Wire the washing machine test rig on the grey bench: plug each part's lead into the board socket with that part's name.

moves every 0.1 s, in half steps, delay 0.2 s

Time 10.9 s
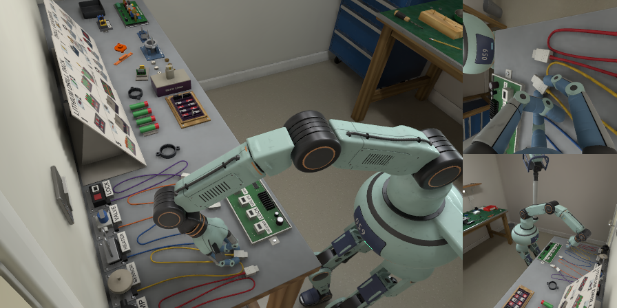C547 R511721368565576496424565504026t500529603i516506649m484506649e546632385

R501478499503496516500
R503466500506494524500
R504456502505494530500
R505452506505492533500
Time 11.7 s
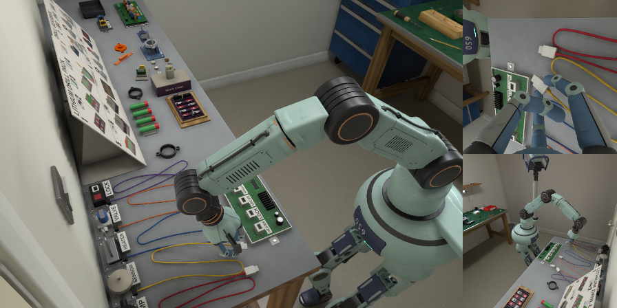C547 R511709370537593505407537500026t500529603i516506649m484506649e563603386

R506476540506492534500
R507484544506492534500
R507492544505492536500
R507496547505492536500
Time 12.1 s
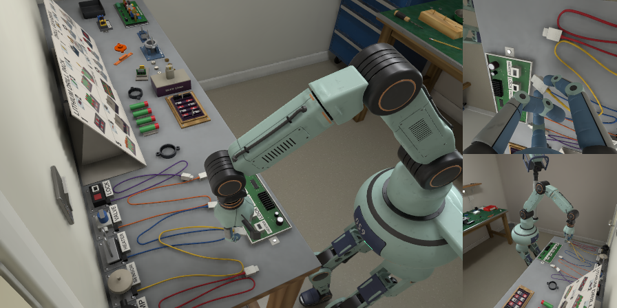C547 R512703378511599510401512495026t500529603i516506649m484506649e577590389

R507498550505492536500
R508500549504490534500
R507500550502490536500
R507500553498490534500
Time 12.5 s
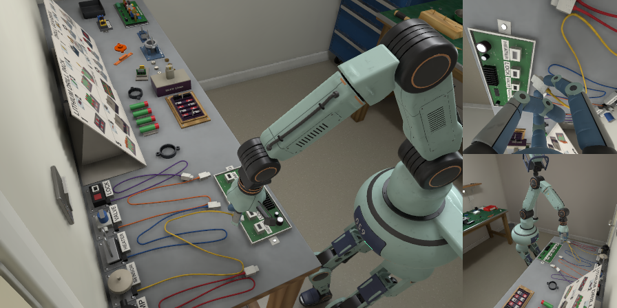C547 R513702388484598513402485489026t500529603i516506649m484506649e589582393

R508500554495488534500
R509502559492486534500
R508502560489486533500
R506500561487486533500
